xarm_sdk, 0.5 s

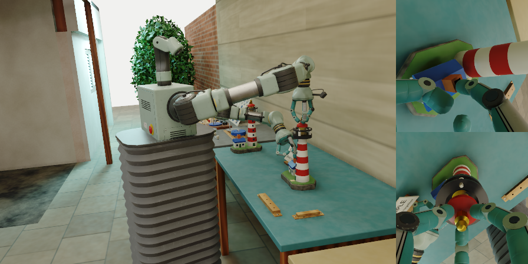R 588 -222 321, 0 0 -100, -100 3 0, 24, tips 0 -20 147, 17 10 147, -17 10 147. L 618 -131 120, -6 -75 -66, -5 -66 75, 9, tips 0 0 146, 16 -10 108, -16 -9 109. Base. Camera -412 -1356 643, 38 89 -23, 91 -41 -7
right.set_servo_cartesian([588.3, -221.7, 320.6, 179.8, 0.2, -91.8])
right.set_gripper_position(142)
right.move_thumb(0.0, -19.8, 146.9)
right.move_index(17.3, 9.9, 147.0)
right.move_middle(-17.3, 9.8, 147.1)
left.set_servo_cartesian([617.8, -130.5, 120.3, 131.2, -0.1, -4.4])
left.set_gripper_position(55)
left.move_thumb(0.0, -0.2, 146.4)
left.move_index(16.3, -9.7, 108.1)
left.move_middle(-16.3, -9.2, 108.7)
base.move(0.0, 0.0, 0.0)

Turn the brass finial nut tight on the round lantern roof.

right.set_servo_cartesian([589.2, -221.7, 320.6, 180.1, 0.2, -19.1])
right.set_gripper_position(145)
right.move_index(17.6, 10.0, 147.1)
right.move_middle(-17.3, 10.2, 147.1)
left.set_servo_cartesian([616.9, -129.5, 110.1, 132.1, 0.1, -4.4])
left.set_gripper_position(88)
left.move_thumb(0.0, -9.1, 141.2)
left.move_index(16.2, -9.5, 108.3)
left.move_middle(-16.4, -9.3, 108.6)
base.move(0.0, -0.1, 0.0)
